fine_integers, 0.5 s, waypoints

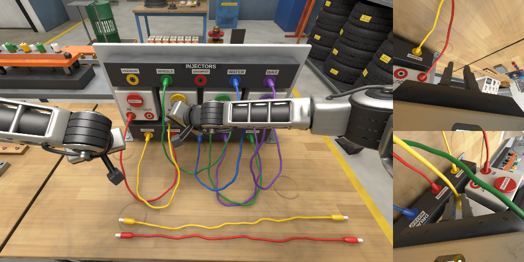R 550 84 156, 53 60 -60, 1 70 71, 13. L 412 260 170, 42 38 -82, -49 86 15, 25. Base. Head 0 46. Camera 121 0 555, 70 0 -72, 0 -100 0
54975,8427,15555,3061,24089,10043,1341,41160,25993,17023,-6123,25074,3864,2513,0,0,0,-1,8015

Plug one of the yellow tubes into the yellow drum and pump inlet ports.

56345,8375,15536,3004,24033,9924,16,41161,25990,17025,-6120,25075,3861,2514,22,-2,-3,-93,7923
